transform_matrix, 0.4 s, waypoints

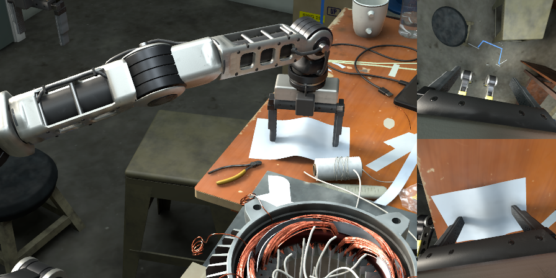R 473 -603 753, 0 0 -100, 32 -95 0, 106. L 451 -2 843, 0 0 -100, 0 -100 0, 110. Camera -515 -988 1540, 69 41 -60, 49 -87 -4
right matrix: 0.947 0.320 0.003 0.473 0.320 -0.947 0.001 -0.603 0.003 0.000 -1.000 0.753; gripper: 0.106
left matrix: 1.000 0.000 0.001 0.451 0.000 -1.000 -0.001 -0.002 0.001 0.001 -1.000 0.843; gripper: 0.110

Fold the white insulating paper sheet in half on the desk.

right matrix: 0.947 0.320 0.003 0.473 0.320 -0.947 0.001 -0.603 0.003 0.000 -1.000 0.758; gripper: 0.110
left matrix: 1.000 0.000 0.000 0.451 0.000 -1.000 0.000 -0.002 0.000 0.000 -1.000 0.843
